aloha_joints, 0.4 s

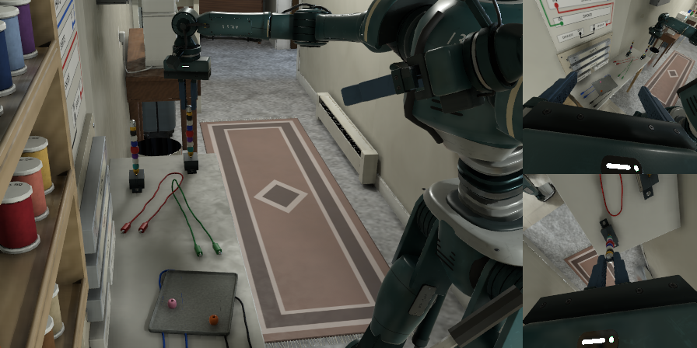R joints 42 74 -35 59 -105 91 -89, 400 -649 173, 0 0 -100, 93 -37 0, 14. L joints 23 64 26 132 -64 79 -11, 339 227 485, 46 -77 -43, -88 -48 -9, 110. Torso joints 467. Base. Camera 701 879 719, -28 -86 -43, -95 30 2
[0.398, 1.119, 0.458, 2.311, -1.120, 1.377, -0.187, 1.00, 0.729, 1.293, -0.606, 1.038, -1.826, 1.587, -1.558, 0.13, 0.467, 0.000, 0.000, 0.000]

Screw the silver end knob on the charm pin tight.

[0.398, 1.119, 0.458, 2.311, -1.120, 1.377, -0.187, 1.00, 0.710, 1.289, -0.578, 1.043, -1.838, 1.592, -0.675, 0.10, 0.467, 0.000, 0.000, 0.000]
